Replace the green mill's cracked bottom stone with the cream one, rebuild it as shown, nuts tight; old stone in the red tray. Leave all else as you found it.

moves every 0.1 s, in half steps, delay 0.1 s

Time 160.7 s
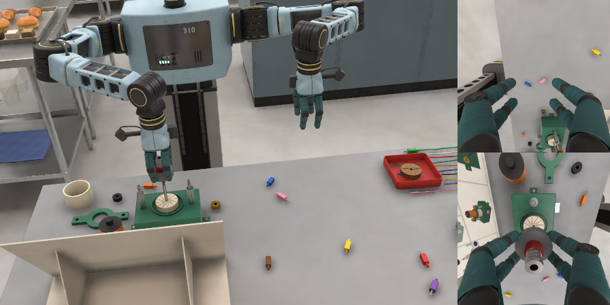C535 R447674485500600500491500600040t519472630i519528630m481528631r481472631e382615527 L541662519500600500508500400054t519535631i519465631m481465631r481534631e577619586

Ri507478493m507478493r507522493
Ri507478493m507478493r507522493
Ri507478493m507478493r507522493
Ri507478493m507477493r507522493
Ri507478493m507477493r507522493
R498510504i507478493m507478493r507522493
R498522504i507478493m507478493r507522493
R498530504i507478493m507477493r507522493
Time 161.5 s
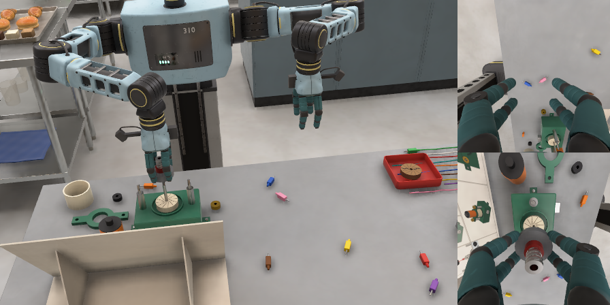C535 R447675485500600500491500600040t519472630i519528630m481528631r481472631e382616527 L540662519500600500508500400054t519535631i519465631m481465631r481534631e577619586

R498530501i507478493m507477493r507522493
R498534501i507478493m507477493r507522493
R498538501i507478493m507478493r507522493
R497544503i507478493m507478493r507522493
R497546503i507478493m507477493r507522493
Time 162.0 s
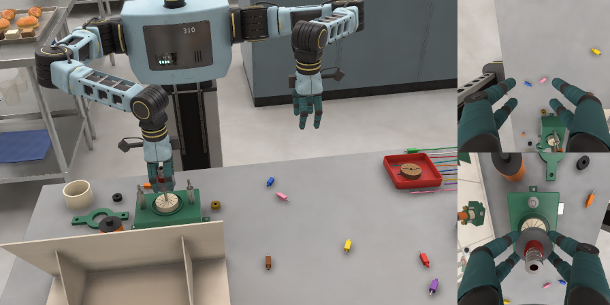C535 R447683485500600500491500600040t519472630i519528630m481528631r481472631e382619526 L540662519500600500508500400054t519535631i519465631m481465631r481534631e577619586

R498548504i507478493m507477493r507522493
R498544501i507478493m507477493r507522493
R498540504i507478493m507477493r507522493
R498534501t499514496i507478493m507478493r507522493
R497522503i507478493m507478493r507522493
